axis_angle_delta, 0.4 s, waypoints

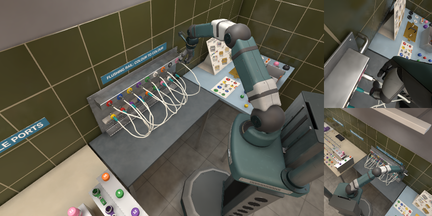R 487 -502 280, 47 36 -81, -50 -65 -58, 7, tips 18 31 107, 18 63 108, 7 44 75. Base. Camera 334 516 983, 18 -63 -75, -96 -28 1

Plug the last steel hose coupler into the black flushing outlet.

position: -3.6 1.4 2.8; rotation: -0.04 0.08 1.00 1.0; gripper: 0.7; thumb: 0.0 -0.1 0.1; index: -0.1 0.0 0.0; middle: -0.1 0.0 0.1
base: 0.0 0.0 -0.1
